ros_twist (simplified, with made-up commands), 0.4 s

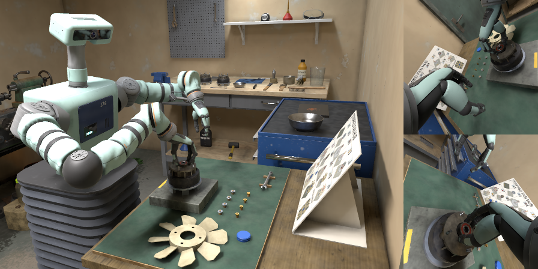R 435 3 143, 0 0 -100, 71 70 0, 25, tips 13 17 105, 21 54 106, 4 54 105. L 431 172 193, 0 0 -100, -82 58 0, 30, tips 13 -10 104, 12 -68 105, 5 -37 62. Base. Camera 885 -912 583, -37 87 -32, 93 37 -4

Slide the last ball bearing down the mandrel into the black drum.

right_twist: {linear: {x: 0.000, y: 0.000, z: 0.000}, angular: {x: 0.00, y: 0.00, z: 0.00}}
right_gripper: {position: 0.026}
right_thumb: {thumb_x: -0.004, thumb_y: -0.049, thumb_z: 0.012}
right_index: {index_x: 0.006, index_y: 0.029, index_z: 0.007}
right_middle: {middle_x: 0.000, middle_y: 0.019, middle_z: 0.006}
left_twist: {linear: {x: 0.000, y: 0.000, z: 0.000}, angular: {x: 0.00, y: 0.00, z: 0.00}}
left_gripper: {position: 0.030}
left_thumb: {thumb_x: 0.000, thumb_y: 0.000, thumb_z: 0.000}
left_index: {index_x: 0.000, index_y: 0.000, index_z: 0.000}
left_middle: {middle_x: 0.000, middle_y: 0.000, middle_z: 0.000}
cmd_vel: {linear: {x: 0.000, y: 0.000}, angular: {z: 0.000}}
